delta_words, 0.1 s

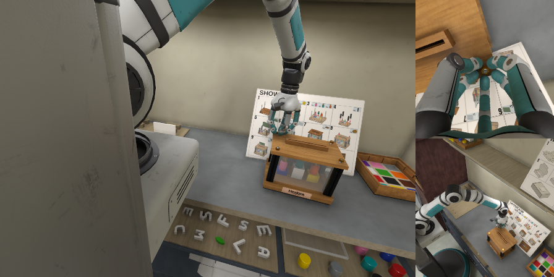R 299 305 690, 0 100 0, 2 0 100, 22, tips 0 -19 147, 18 -6 147, 11 16 147, -11 15 147, -18 -6 147. Base. Camera 486, 3 46 89, 100 -6 0

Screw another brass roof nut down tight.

R right 0 ccw 26 open 1t500500500i500500500m500500500r500501500l500500500
